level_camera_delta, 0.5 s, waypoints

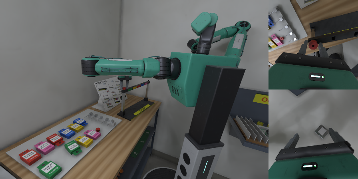R 612 56 1164, 69 57 44, -67 74 9, 110. L -59 333 1034, 0 100 0, 84 0 54, 41. Base. Camera 608, 3 31 95, 100 -9 0

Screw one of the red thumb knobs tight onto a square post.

R500500500500500500500 L500499500500379500500 B500500500
